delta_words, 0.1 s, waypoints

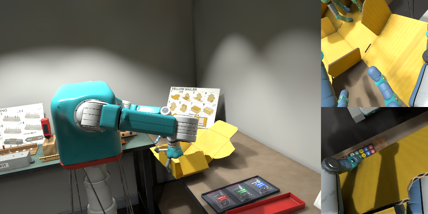R 26 626 1129, 1 100 0, 79 -1 62, 60, tips 0 -37 123, 36 0 123, 0 37 123, -37 0 123. L 16 587 1378, 8 61 -79, -99 0 -11, 126, tips 0 93 111, 93 0 110, 0 -79 120, 5 0 112. Base. Camera 1461, -2 26 97, 100 8 0

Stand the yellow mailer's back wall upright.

R right 1 down 10 near 2 tipaway 0 close 4t500503499i511500502m500500500r500500500 L right 18 down 19 near 23 tipnear 6 tipright 1t500499500i504500497m500500500r503500499 B500500499
